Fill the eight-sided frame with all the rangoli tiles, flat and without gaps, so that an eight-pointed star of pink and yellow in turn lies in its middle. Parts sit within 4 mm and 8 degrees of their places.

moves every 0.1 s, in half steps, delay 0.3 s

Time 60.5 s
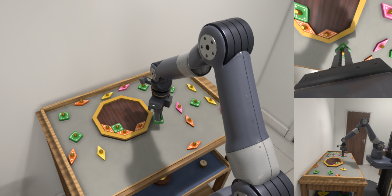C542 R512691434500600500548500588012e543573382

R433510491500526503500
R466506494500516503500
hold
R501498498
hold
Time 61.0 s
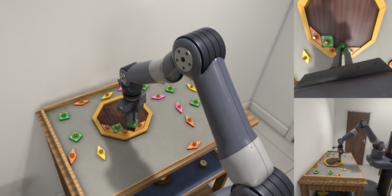C542 R491693431500600500568500573012e532579381

R503500500
R502512501
R499522504
R499522502
R500518500
R502514497
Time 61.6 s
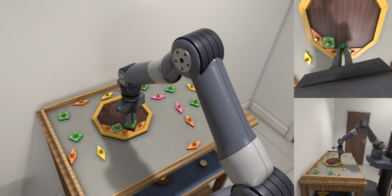C542 R491695431499600500569501573012e531580382

R505510496
R505506496
hold
hold
hold
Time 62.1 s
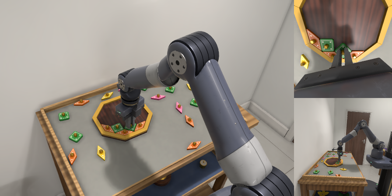C542 R491700431499600500569501573012e530583384

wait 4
R504500498500500500510
R504500498500500500508
R501498498
hold
R501486498
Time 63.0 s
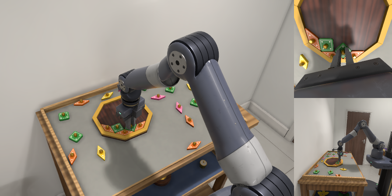C542 R491700431499600500569501573020e530583384

R503464500
R494456488500500500505
R478468470
R460486451
R449494438
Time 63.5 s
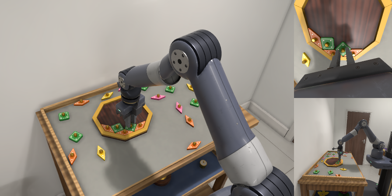C542 R490694431499600500569501573021e531580381

R446498433
R446502430500502500500
R448506434
R446512433
R451514439
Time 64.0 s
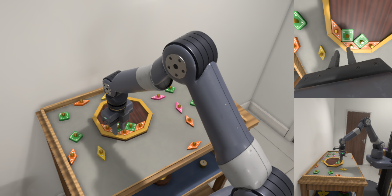C542 R477693415500600500569500572025e524578373

R461516452
R476512469
hold
hold
hold
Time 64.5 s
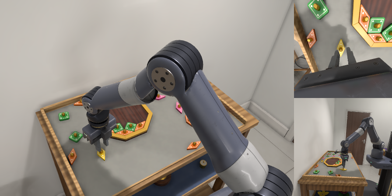C542 R465697400500600500570500572025e517580367

R503498500500502500500
R503502500
R500516500
R502528501
R502524501
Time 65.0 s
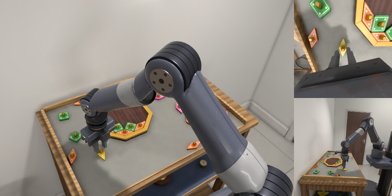C542 R465697400500600500570500571025e517580366

R503510500
R503502500
hold
R503498500500500500483
hold
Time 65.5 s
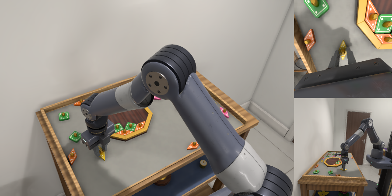C542 R465702400500600500570500571025e515583368

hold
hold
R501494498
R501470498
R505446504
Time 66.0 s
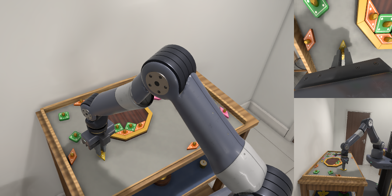C542 R465702400500600500570500571012e515583368

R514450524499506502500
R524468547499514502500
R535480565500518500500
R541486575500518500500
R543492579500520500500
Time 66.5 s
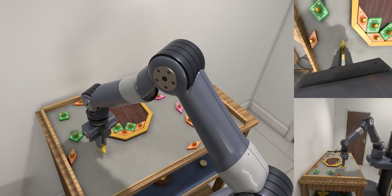C542 R467693405500600499574501568013e520579368

R543496579501520498500
R543500579503518500500
R541506578502518501500
R535512563500518500500
R526512548500516500500
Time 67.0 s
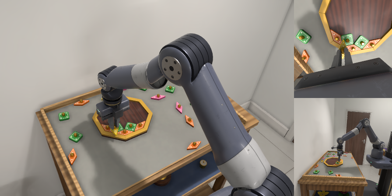C542 R478691427500600499584500554012e525581378

R516506525
R507500508
hold
hold
R500508503500498500500
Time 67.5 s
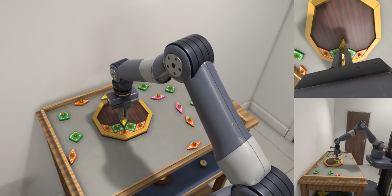C542 R484693437500600499590501545012e528585385

R499518504500496500500
R500520503
R502516501
R502514497
R503512492500498500500
R503506492
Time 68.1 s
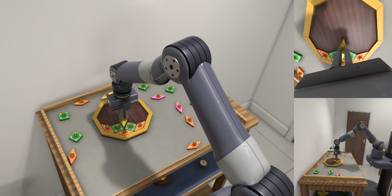C542 R483697438500600499589500546012e526588386

hold
R502502497500500500500
hold
R502502497500500500510
R502502497500500500508
hold
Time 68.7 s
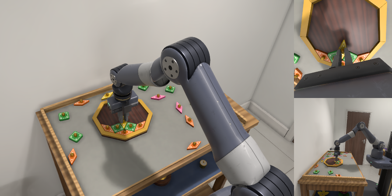C542 R483699438500600500588500547012e526588386

hold
R501494498
R501476498
R503456502500500500504
R521462522
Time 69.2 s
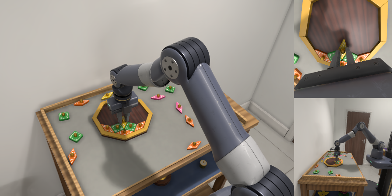C542 R483699437500600500588500547020e526588386

R541478545500502500500
R556492561
R564496570500502500500
R568498573500502500500
R569500574500502500500
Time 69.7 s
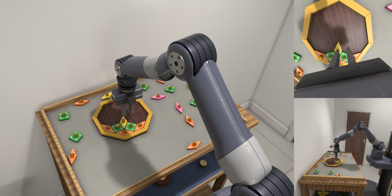C542 R490692446500600500589500546024e531586389

R569506574500502500500
R569508574502504501500
R566510572
R566512572
R555514560501502498500
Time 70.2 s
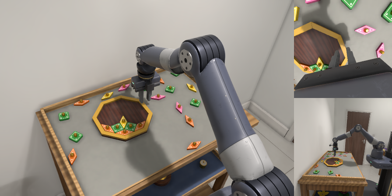C542 R508693466499600499590501544024e540593399

R541514545
R521508522
hold
R501498498500500500500
hold
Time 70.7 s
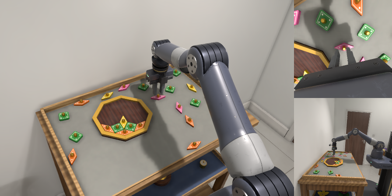C542 R521697480500600500590501543024e546602407

R500498500
hold
R500502497
R500516497
R500530500
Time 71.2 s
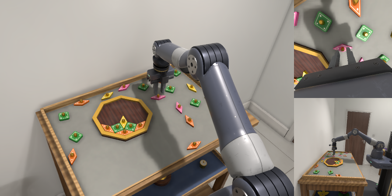C542 R521697480500600500590501543024e547603407

R500524500
R501510498
hold
R501500498
R501500498500500500484
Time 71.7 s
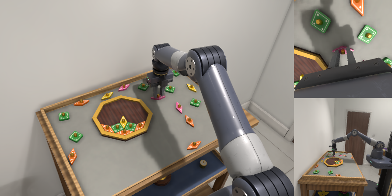C542 R521702480500600500590500543024e546605408

hold
R501498498
hold
R500492500
R501468498
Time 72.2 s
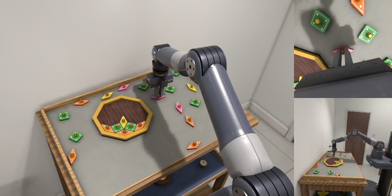C542 R521702480500600500590500543012e546606409

R496446495502498501500
R477452477500488500500
R455470457500478500500
R437482441500470500500
R427484431500468500500
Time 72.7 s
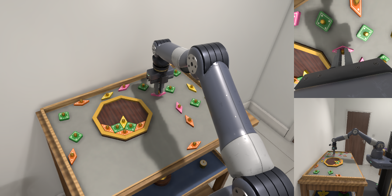C542 R520695479499600500590501544012e546602407

R422490427500466500500
R425494427500466500500
R424496428499468502500
R424500428499468502500
R422504427500466500500
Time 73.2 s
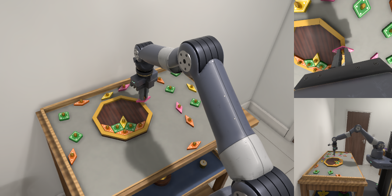C542 R499691460500600500571500571012e536591396

R426506430500466500500
R437508441500470500500
R453510456499474502500
R477508474499484502500
R495502491
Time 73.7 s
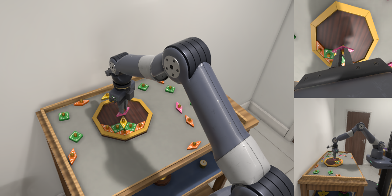C542 R481692443500600500549500587012e527589388

R503498500500500500500
hold
R503500500
R500510500
R498522499
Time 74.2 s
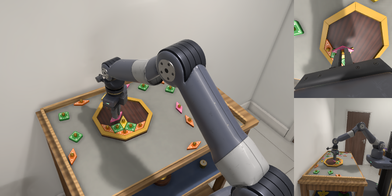C542 R476693439500600500540500592012e524589386

R498524499500498500500
R501516498
R506512499
R506512499
R506508499
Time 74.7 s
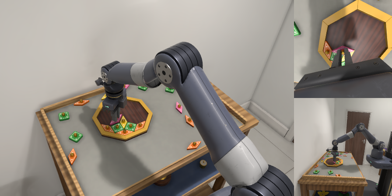C542 R476698439500600500540500592012e522592387

hold
hold
R501498498500500500510
R501498498500500500508
hold
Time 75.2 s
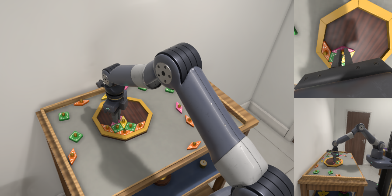C542 R476700439500600500540500592012e522593387

hold
R503486500
R503464500
R488458493500500500504
R465470480
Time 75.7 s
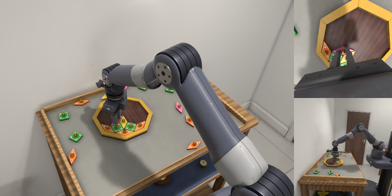C542 R476700439500600499540500592020e522593387

R442486467
R427492461
R420496456500498500500
R419502455
R419508455
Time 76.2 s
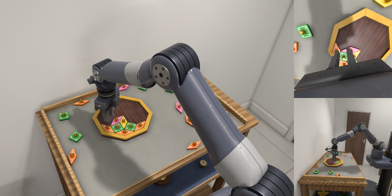C542 R465693433500600499540500592024e518592382

R418510456500498503500
R427512461
R443514469500498500500
R465512480
R486506492
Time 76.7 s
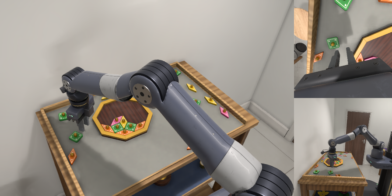C542 R444695422500600500538500592024e508600378

hold
hold
hold
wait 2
R503496500
hold
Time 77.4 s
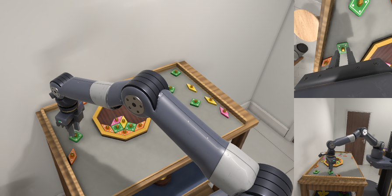C542 R438697419500600500537500593024e503606376

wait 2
R503516500
R503530500
R503526500
R503510500
R503502500
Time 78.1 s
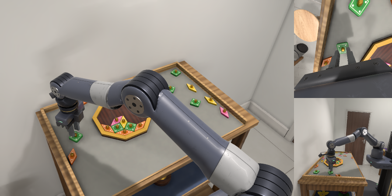C542 R438699419500600499537500593024e503608376

hold
R503498500500500500484
hold
hold
hold
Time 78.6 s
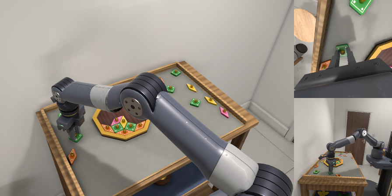C542 R438702419500600500537500593024e502609377

hold
hold
R501482498499500502490
R501454498
R515444509500496500500
R538456522500490500500
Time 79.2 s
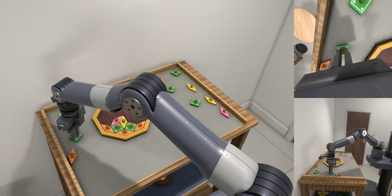C542 R438702419500600499537500593012e502609377

R562472538500486500500
R576482549500486500500
R582492551500484500500
R584500552500482500500
R576506546501484498500
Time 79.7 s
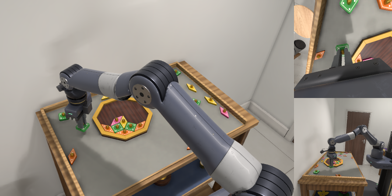C542 R449691427500600499529501596012e510598379

R562512538501486498500
R540512523500490500500
R520504510
R506498502
hold
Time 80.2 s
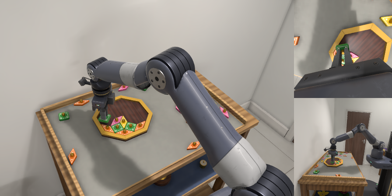C542 R466693437500600499516501599012e518594384

hold
hold
hold
R500498497
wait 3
R502512501
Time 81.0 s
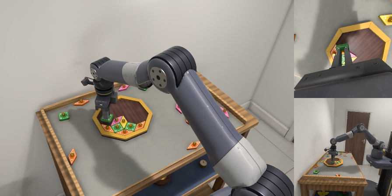C542 R467693438500600499515501599012e519594385

R502524504502498501500
R502524504
R503516500
R502514497500500500500
R504512495
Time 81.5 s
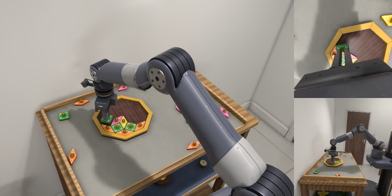C542 R466697438500600500515500599012e518596386

R504506495
hold
hold
hold
R502498501500500500510
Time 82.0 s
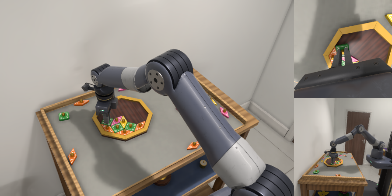C542 R467700438500600500515500599012e518597386

R502498501500500500508
hold
hold
R501486498
R501464498
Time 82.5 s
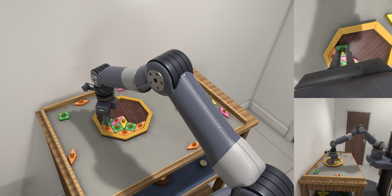C542 R467700438500600500515500599020e517597386

R492456484500496500505
R476470459500488500500
R460486434500480500500
R448492417500478500500
R443498410500478500500
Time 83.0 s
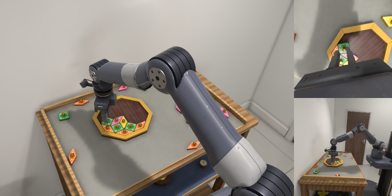C542 R465694436500600500512500599025e518594385

R442502409500476500500
R442506409499476502500
R443510410499478502500
R448512417500478500500
R459514432500480500500
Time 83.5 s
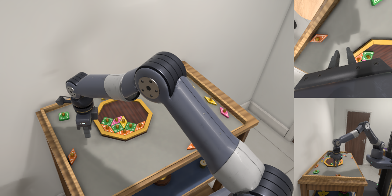C542 R449694411500600500489500599025e510591371

R476512459499486502500
R492506481
hold
R503496500500500500500
hold
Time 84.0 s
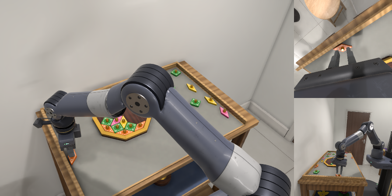C542 R439697396500600500475500597025e504594364

hold
R500516500
R500532500
R503526500
R503510500
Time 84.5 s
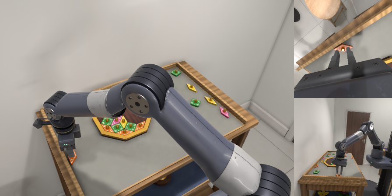C542 R439697396500600500475500597025e504594364

hold
hold
R503498500500500500483
hold
hold
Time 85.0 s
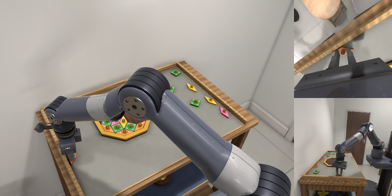C542 R439702396500600500475501597025e502596365

hold
R503492500
R503468500
R504446505
R515448529
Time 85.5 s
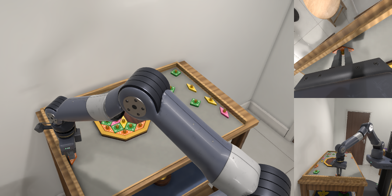C542 R439702396500600499475501597012e502596365

R527468559
R538480585500498500500
R544486597
R545492601
R544496603500498500500
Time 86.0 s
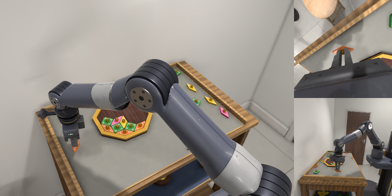C542 R443692405500600499474501597012e506592367

R544500603
R544506600
R536510581502498501500
R529512560
R517508533
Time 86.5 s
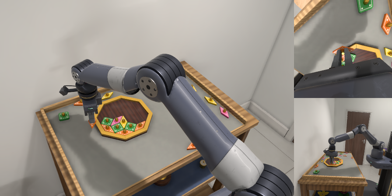C542 R455692435500600499473501596012e513600384

hold
hold
hold
R501510498
R501522498
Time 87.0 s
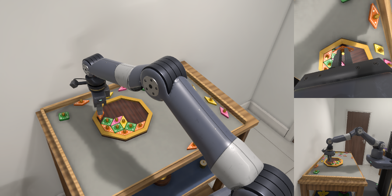C542 R459694444500600500472500596012e515603388

R503522500
R503516500
R503514500
R501512498
R501506498
